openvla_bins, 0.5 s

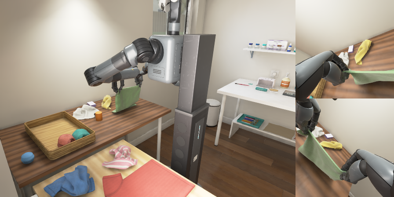R -75 -110 1521, -2 93 35, -84 -20 50, 0, tips 15 35 125, 24 51 125, 6 51 125, -13 47 121. L -219 -60 1388, -2 93 36, 96 12 -25, 0, tips 18 -43 121, 25 -58 125, 6 -56 123, -13 -52 121. Base. Camera 1378, 2 -93 -36

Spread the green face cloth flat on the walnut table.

128 129 128 128 128 128 0 128 128 128 128 128 128 128 128 128 128 128 128 129 128 128 128 128 128 0 128 128 128 128 128 128 128 128 128 128 128 128 128 128 128
